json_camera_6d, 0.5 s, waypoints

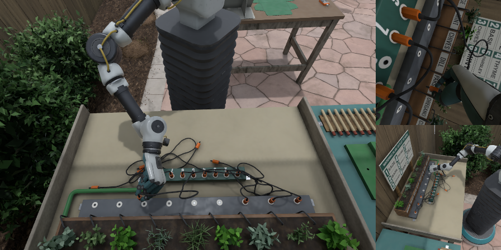R -150 228 625, -60 80 2, 73 56 -41, 3, tips 16 34 124, 16 59 125, 6 45 63, -10 43 56, -22 42 51. Base. Camera 758, -4 -56 -83
{"arm": {"position": [-0.150, 0.228, 0.625], "rotation": [0.335, 0.229, 0.914, 0.726, 0.555, -0.405], "gripper": 0.003, "thumb": [0.016, 0.034, 0.124], "index": [0.016, 0.059, 0.125], "middle": [0.006, 0.045, 0.063], "ring": [-0.010, 0.043, 0.056], "little": [-0.022, 0.042, 0.051]}, "base": [0.000, 0.000, 0.000]}

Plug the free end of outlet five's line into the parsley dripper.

{"arm": {"position": [-0.149, 0.252, 0.661], "rotation": [0.338, 0.235, 0.911, 0.726, 0.552, -0.411], "gripper": 0.000, "thumb": [0.017, 0.040, 0.122], "index": [0.017, 0.051, 0.123], "middle": [0.006, 0.045, 0.064], "ring": [-0.010, 0.042, 0.057], "little": [-0.021, 0.042, 0.051]}, "base": [0.000, 0.000, 0.000]}
